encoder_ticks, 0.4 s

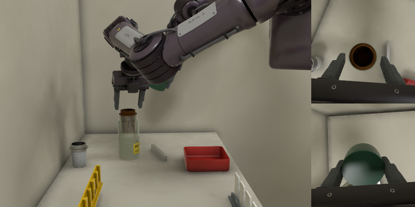R joints 117 40 -131 97 -51 -3 -160, 610 -234 237, 42 -1 -91, -74 -58 -34, 69. L joints 58 11 -51 70 -73 -40 -103, 612 -37 184, 33 -31 -89, -70 -72 0, 67. Torso joints 809. Base. Camera -86 1004 414, 49 -85 -18, -87 -49 -1
3383,2504,555,3152,1473,2010,226,69,2708,2170,1465,2842,1217,1594,879,67,809,0,0,2048

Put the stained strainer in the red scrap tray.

3384,2505,555,3154,1473,2010,227,59,2701,2161,1448,2813,1261,1600,844,62,809,0,0,2048
